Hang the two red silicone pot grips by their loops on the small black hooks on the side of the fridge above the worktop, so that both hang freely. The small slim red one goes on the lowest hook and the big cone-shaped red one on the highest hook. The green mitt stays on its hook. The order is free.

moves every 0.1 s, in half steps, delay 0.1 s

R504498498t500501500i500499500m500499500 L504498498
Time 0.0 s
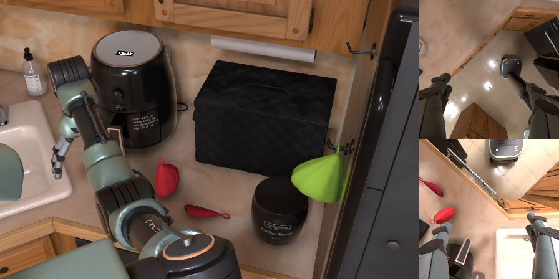C541 R428697461500600500412500453126t500425646i512574647m488574647e464665394 L305595301500600500588500547126t500575645i512426647m488426647e349569242

R530508505504490500500t500509500i500491500m500491500
R572524514508474498500t500512500i500488500m500488500
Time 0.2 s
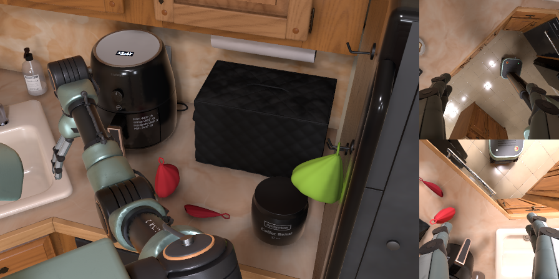C541 R428697461500600500412500452126t500426646i512573647m488573647e464665394 L305595301500600500588500547126t500575645i512426647m488426647e349569242

R609536520506464494500t500511500i500489500m500489500
R625540522500458488500t500508499i500490499m500490499
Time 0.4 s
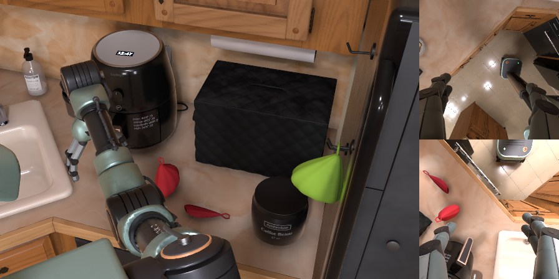C541 R437700463501600503418503443111t500435646i512564647m488564647e468669394 L304595301500600500588500547126t500575645i512426647m488426647e349569242

R629542524493456482500t500507500i500489500m500489500
R627542526489456480500t500506500i500489500m500489500
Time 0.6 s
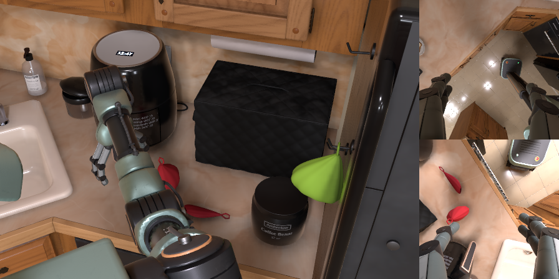C541 R451705465506600503429507430101t500439646i512558647m488558647e476673394 L305595301500600500588500547126t500575645i512426647m488426647e349569242

R621540526485456480500t500506500i500488500m500488500
R619540524481458481500t500507500i500489500m500489500
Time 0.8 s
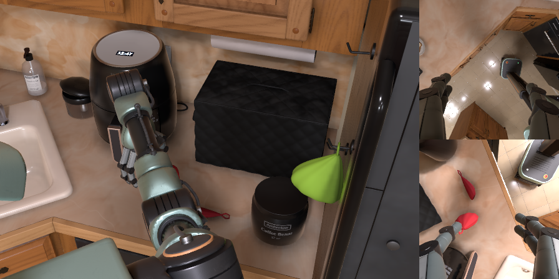C541 R465709468513599500441508419091t500443646i512551647m488551647e482674396 L305595301500600500588500547126t500575645i512426647m488426647e349569242

R617540524481458481500t500508500i500496500m500496500
R615538522481458483500t500508500i500496500m500496500
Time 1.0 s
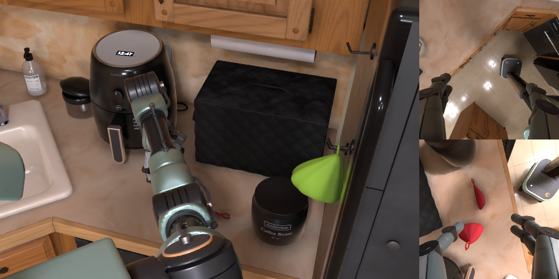C541 R477714471520598495455505411080t500447646i512545647m488545647e487672398 L305595301500600500588500547126t500575645i512426647m488426647e349569243

R582526513486470488500t500508500
R540510505t500501500i500496500m500496500
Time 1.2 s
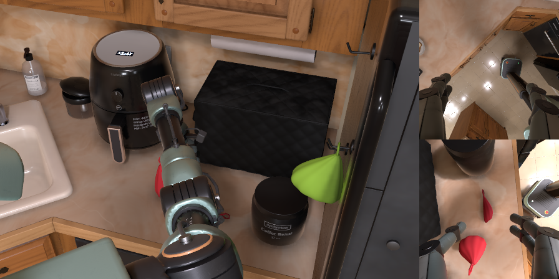C541 R489718473527596492469501405074t500452646i512544647m488544647e491670400 L305595301500600500588500547126t500575645i512426647m488426647e349569243

Rt500510499i500488499m500488499
Rt500503500i500499500m500499500
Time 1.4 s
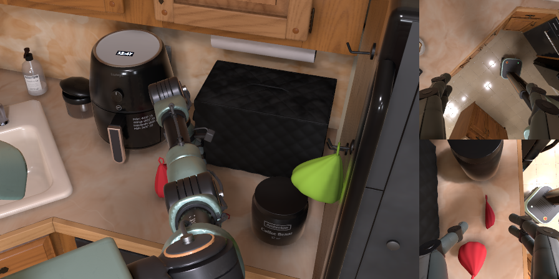C541 R492719474528596491471499404070t500454646i512542647m488542647e492668401 L306595301500600500588500547126t500575645i512426647m488426647e349569243

Ri500499500m500499500
Ri500505500m500505500
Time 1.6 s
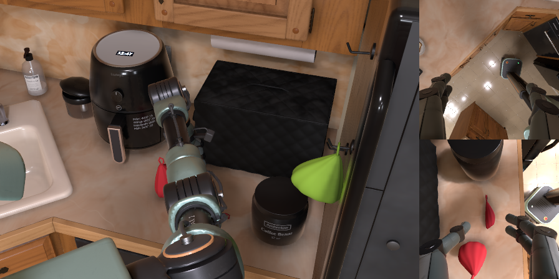C541 R491719473528596491471500404061t500459646i512537647m488537647e492669401 L305595301500600500588500547126t500575645i512426647m488426647e349569243

R502498498
hold
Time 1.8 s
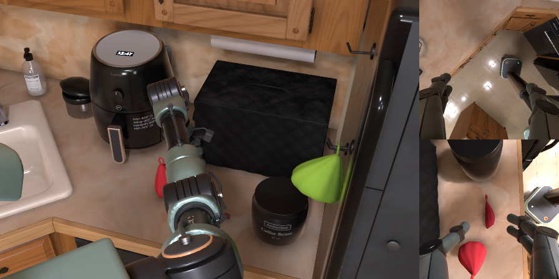C541 R491719473528596491471500404065t500458646i512540647m488540647e492669401 L305595301500600500588500547126t500575645i512426647m488426647e349569243

hold
R502496496
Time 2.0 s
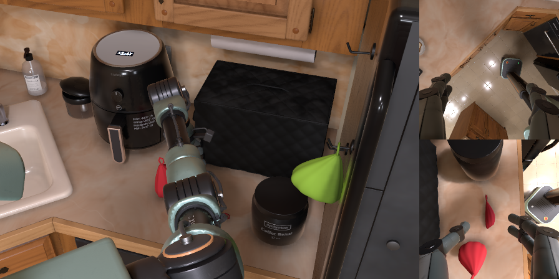C541 R491719474528596491471500404066t500457646i512541646m488541646e492669401 L305595301500600500588500547126t500575645i512426647m488426647e349569243

hold
hold
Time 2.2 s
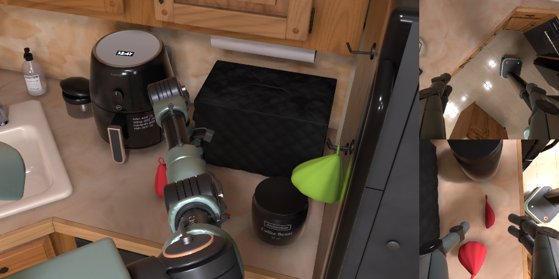C541 R491719473528596491471500404066t500457646i512541646m488541646e492669401 L305595301500600500588500547126t500575645i512426647m488426647e349569243

R502500498 L502500498
R502510498e498508502 L504510498e500510504
R502526498e498524502 L504526498e500526504
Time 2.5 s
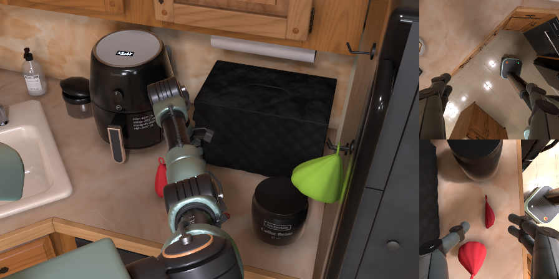C541 R491719473528596491471500404066t500457646i512541646m488541646e492669401 L305595301500600500588500547126t500575645i512426647m488426647e349569243

R502540498e498536502 L502540498e498540502
R500550498e496540502 L502550498e496546498
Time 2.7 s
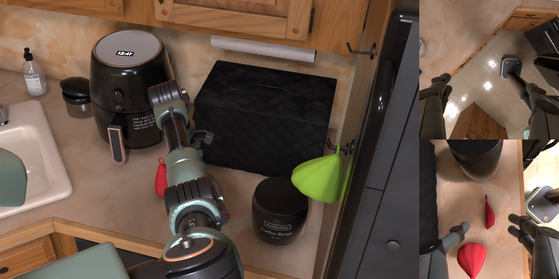C541 R491722473528596491471500404066t500457646i512541646m488541646e492672401 L305598301500600500588500547126t500575645i512426647m488426647e349572242

R500548498e496540500 L502548498e496546500
R502540498e498540502 L500542498e498540502
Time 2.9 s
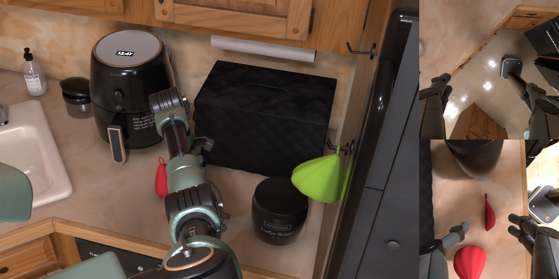C541 R491727473528596491471500404066t500457646i512541646m488541646e492676401 L305604301500600500588500547126t500575645i512426647m488426647e349577242

R502534498e498540502 L502536498e502538506
R502524498e500534502 L504524498e506530510
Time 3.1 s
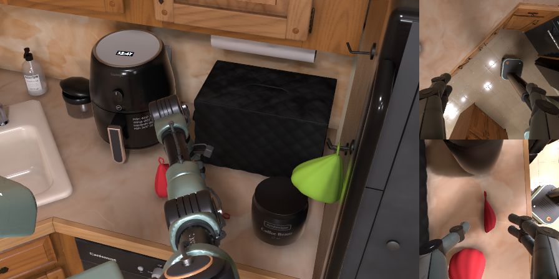C541 R491732473528596491471500404066t500457646i512541646m488541646e492681401 L305608301500600500588500547126t500575645i512426647m488426647e348582242

hold
hold
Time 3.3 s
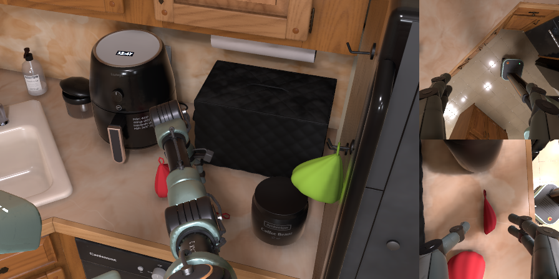C541 R491735473528596491471500404066t500457646i512541646m488541646e492685401 L305612301500600500588500547126t500575645i512426647m488426647e349585242

hold
L502500496
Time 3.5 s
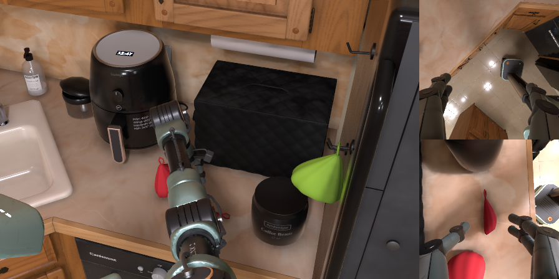C541 R491735474528596492471500404066t500457646i512541646m488541646e492685401 L305611301500600500588500547126t500575645i512426647m488426647e349585243

hold
R502510498t500505500i500495500m500495500
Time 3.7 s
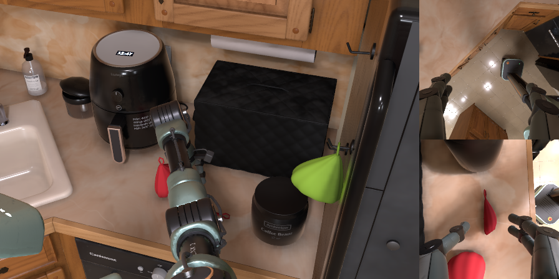C541 R491735473528596491471500404066t500457646i512541646m488541646e492685401 L305612301500600500588500547126t500575645i512426647m488426647e349585243

R504538498
R506560498i500495500m500495500
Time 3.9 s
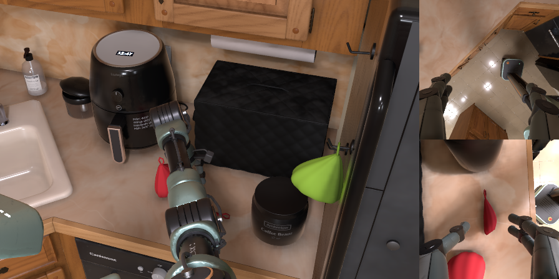C541 R491736473528596492471500404065t500458646i512541646m488541646e492685401 L305612301500600500588500547126t500575645i512426647m488426647e349585243

R506566498i500499500m500499500
R504558498t500506499i500496500m500496500
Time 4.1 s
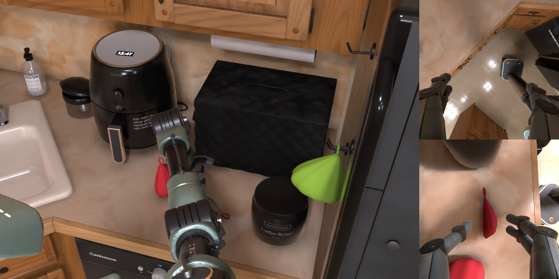C541 R492742473528596491471500404058t500462646i512537646m488537646e492686400 L305612301500600500588500547126t500575645i512426647m488426647e349586243

R504548496t500501499i500499500m500499500
R502530496t500504499i500496500m500496500
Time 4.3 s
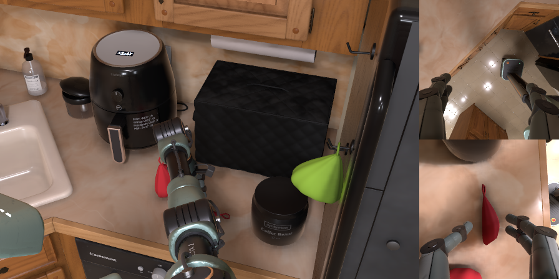C541 R492749473528596491471500404056t500463646i512536646m488536646e491685401 L305612301500600500588500547126t500575645i512426647m488426647e349586243

R502514496t500499500i500499500m500499500
hold
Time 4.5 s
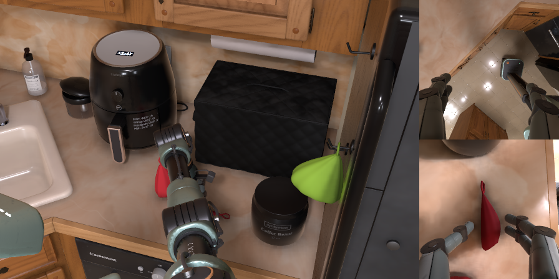C541 R492753473528596491471500404053t500465645i512535647m488535647e491685401 L305612301500600500588500547126t500575645i512426647m488426647e349586243

R502498498
hold
hold
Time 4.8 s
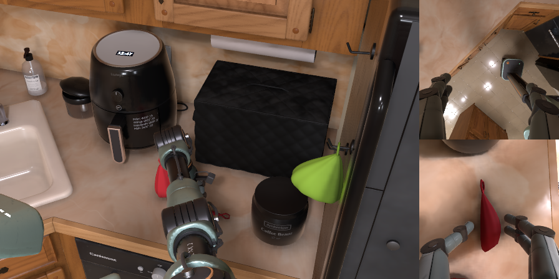C541 R492754473528596491471500404052t500464645i512534647m488534647e490685401 L305612301500600500588500547126t500575645i512426647m488426647e349586243

hold
R502500498
R502502498
R502502498
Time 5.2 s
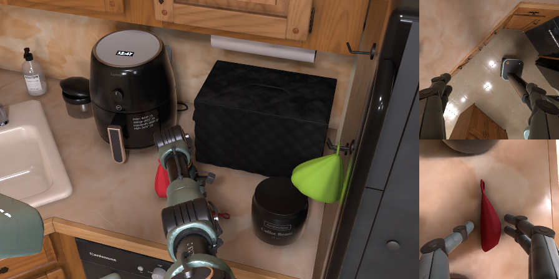C541 R492754473528596491471500404052t500464645i512534647m488534647e490685401 L305612301500600500588500547126t500575645i512426647m488426647e349586243

R502498498m500501500
hold
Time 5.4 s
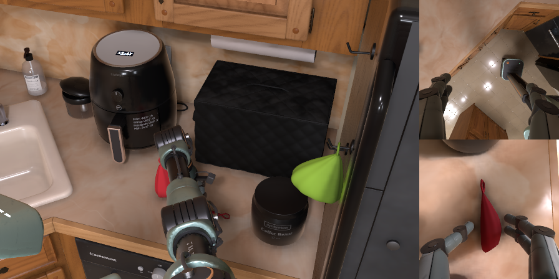C541 R492754473528596491471500404052t500464645i512534647m488534646e490684401 L305612301500600500588500547126t500575645i512426647m488426647e349586243

R502498498
hold
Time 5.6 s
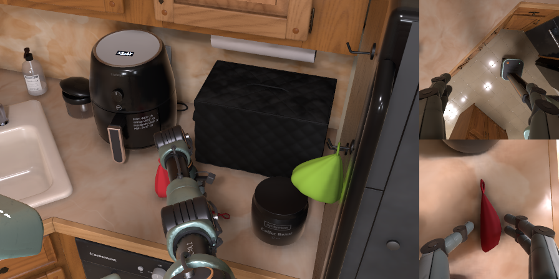C541 R492754473528596491471500404052t500464645i512534647m488534646e490684401 L305612301500600500588500547126t500575645i512426647m488426647e349586243

hold
hold
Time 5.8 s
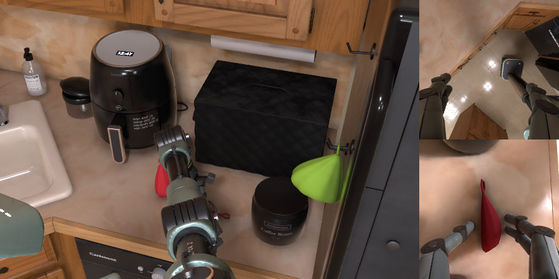C541 R492754473528596491471500404053t500464645i512534647m488535646e490685401 L305612301500600500588500547126t500575645i512426647m488426647e349586243

Rt500505500i500495500m500495500
hold
Ri500495500
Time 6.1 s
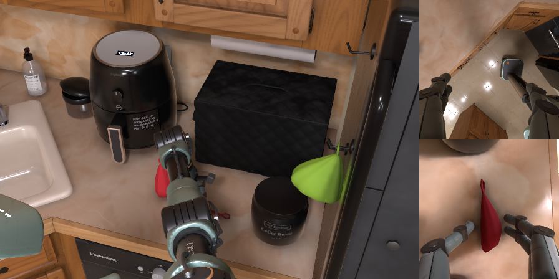C541 R492754473528596491471500404049t500466645i512532647m488533646e490685401 L305612301500600500588500547126t500575645i512426647m488426647e349586243

Rt500505500i500495500m500495500
Rt500505500i500495500m500495500
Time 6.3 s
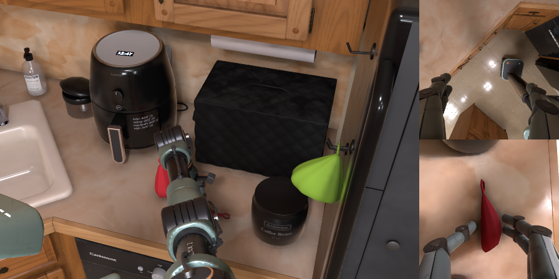C541 R492754473528596491471500404044t500469645i512529647m488531646e490685401 L305612301500600500588500547126t500575645i512426647m488426647e349586243

Ri500495500m500495500
Rt500505500i500495500m500495500
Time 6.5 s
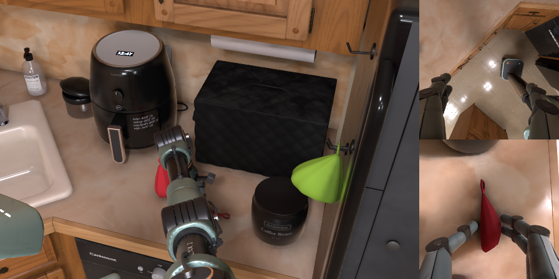C541 R492754473528596491471500404037t500472645i512526647m488528646e490685401 L305612301500600500588500547126t500575645i512426647m488426647e349586243

Rt500504500i500495500m500495500
Rt500504500i500495500m500495500
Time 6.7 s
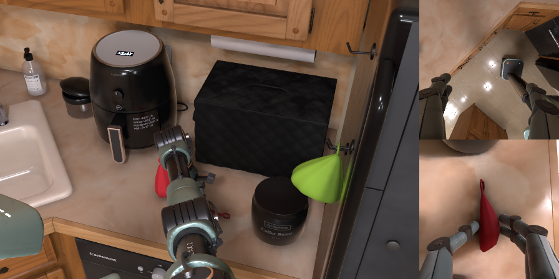C541 R492754473528596491471500404033t500474645i512524647m488525646e490685401 L305612301500600500588500547126t500575645i512426647m488426647e349586243

Rt500500501i500499500m500499500
Rt500503499i500498499m500498499
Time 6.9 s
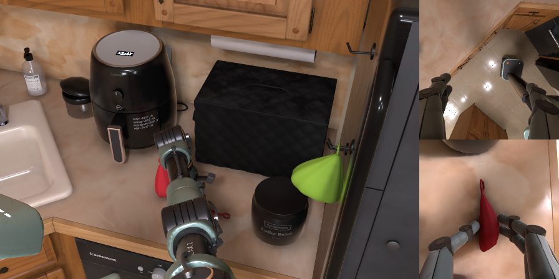C541 R492754473528596491471500404031t500475646i512522647m488524647e490685401 L305612301500600500588500547126t500575645i512426647m488426647e349586243

Rt500507498i500496499m500496499
R502494498t500510497i500494498m500494498
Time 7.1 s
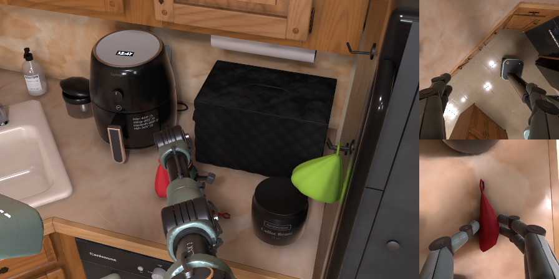C541 R492754473528596491471500404031t500475646i512522647m488524646e490685401 L305612301500600500588500547126t500575645i512426647m488426647e349586243

R502482496
R502466496i500493498m500493498
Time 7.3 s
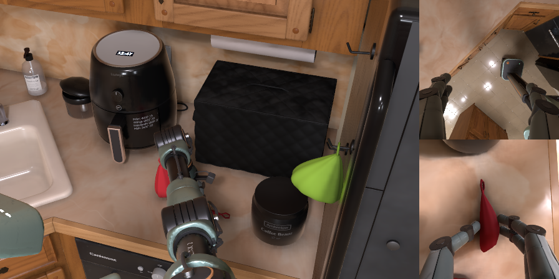C541 R492753473528596492471500404029t500477645i512522646m488524646e490685401 L305612301500600500588500547126t500575645i512426647m488426647e349586243

R502452496
R502450498
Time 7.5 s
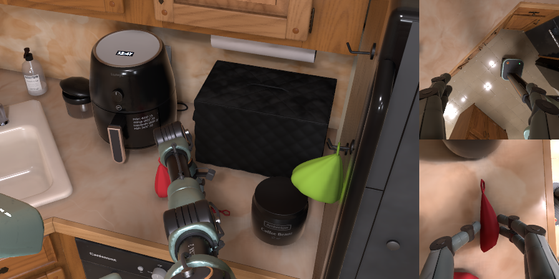C541 R492749473528596492471500404027t500477645i512521646m488523646e491686400 L305612301500600500588500547126t500575645i512426647m488426647e349586243

R502468498t500508498m500494499
hold
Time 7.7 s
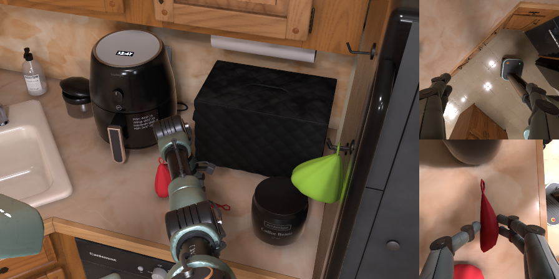C541 R492744473528596492471500404027t500477645i512520646m488522646e492686400 L305612301500600500588500547126t500575645i512426647m488426647e349586243

hold
R517464515513504480500
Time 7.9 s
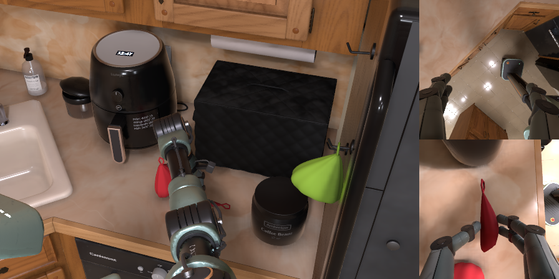C541 R492744473528596492471500404026t500478645i512520646m488522646e492686400 L305612301500600500588500547126t500575645i512426647m488426647e349586243

R533428531527508459500
R547414532534510449500
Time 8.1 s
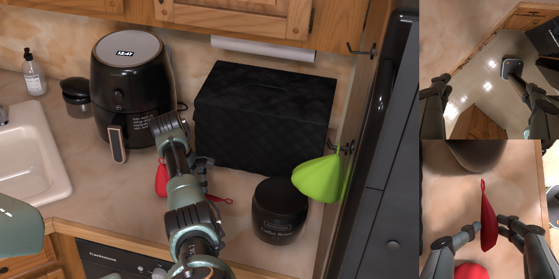C541 R495739476537593497470509405025t500478645i512520646m488522646e492686400 L305612301500600500588500547126t500575645i512426647m488426647e349586243

R561414526536512447500
R573416516536514445500
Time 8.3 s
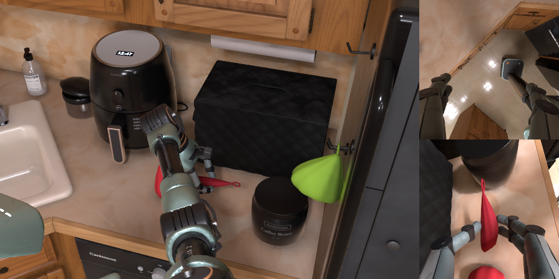C541 R500730480554584506469527409025t500478645i512520646m488522646e490687399 L305612301500600500588500547126t500575645i512426647m488426647e349586243

R580418507536514443500
R584418497536512441500
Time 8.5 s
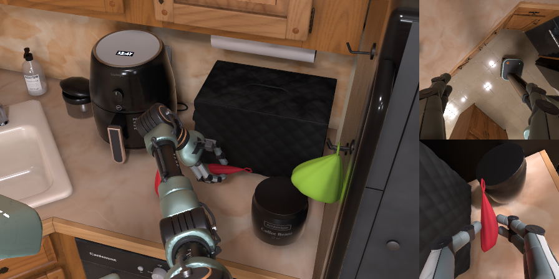C541 R508721481570570513472544415025t500478645i512520646m488522646e490689398 L305612301500600500588500547126t500575645i512426647m488426647e349586243

R584418485536512441500t500508498i500494499m500494499
R583416473536514441500
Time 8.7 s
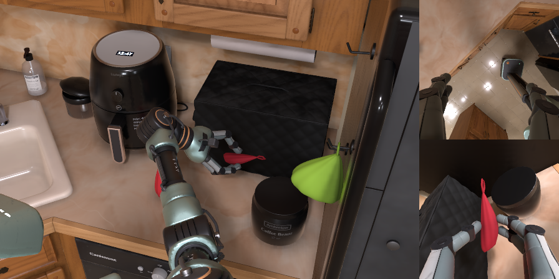C541 R518711481584552518479560423025t500478645i512520646m488522646e491692396 L305612301500600500588500547126t500575645i512426647m488426647e349586243

R579418463534514441500
R576416453532512439500
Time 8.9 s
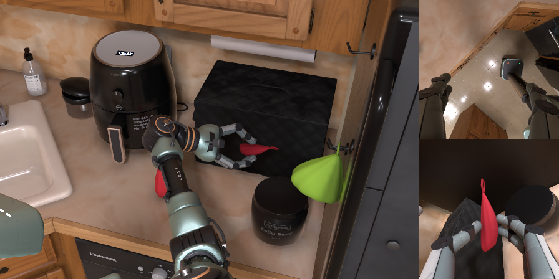C541 R526702478593531519489573432025t500479645i512520646m488521646e494697393 L305612301500600500588500547126t500575645i512426647m488426647e349586243

R574416448530512437500
R570418442530512437500
